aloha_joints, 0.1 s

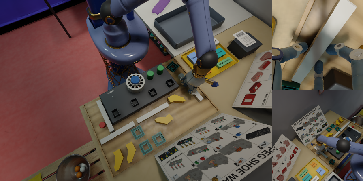R joints -55 53 -45 95 49 52 79, 518 212 32, 1 4 -100, 0 -100 -4, 36, tips 0 -29 147, 20 14 144, -20 14 144. Torso joints 519. Base. Camera 670 -166 726, -37 14 -92, 48 87 -6
[-0.960, 0.920, -0.790, 1.665, 0.853, 0.907, 1.382, 0.25, 0.000, -0.029, 0.147, 0.020, 0.014, 0.144, -0.020, 0.014, 0.144, 0.519, 0.000, 0.000, 0.000]

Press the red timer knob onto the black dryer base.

[-0.960, 0.920, -0.790, 1.666, 0.853, 0.906, 1.382, 0.31, 0.000, -0.031, 0.147, 0.026, 0.016, 0.146, -0.026, 0.016, 0.146, 0.519, 0.000, 0.000, 0.000]
